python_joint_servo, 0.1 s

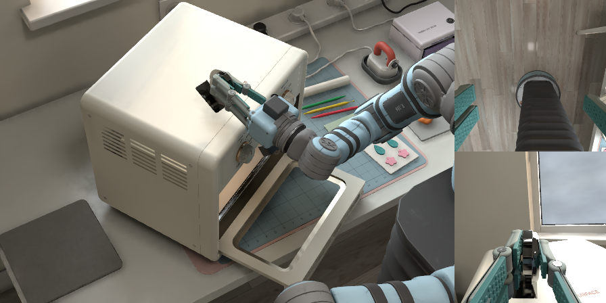R joints -13 31 135 -66 -94 68, 287 -506 1199, 28 -95 12, -96 -29 -7, 18. L joints 105 -14 2 4 -107 14, 538 85 1255, 0 0 -100, 0 -100 0, 120. Torso joints 472. Camera 809 365 2195, -34 -56 -76, -86 51 1
right.servo_j([-0.228, 0.541, 2.358, -1.147, -1.638, 1.184])
right.gripper.move(0.018)
left.servo_j([1.836, -0.240, 0.043, 0.066, -1.872, 0.252])
left.gripper.move(0.120)
torso.move(0.472)

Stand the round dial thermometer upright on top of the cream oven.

right.servo_j([-0.062, 0.708, 2.284, -0.858, -1.801, 1.148])
right.gripper.move(0.000)
left.servo_j([1.838, -0.240, 0.037, 0.066, -1.871, 0.252])
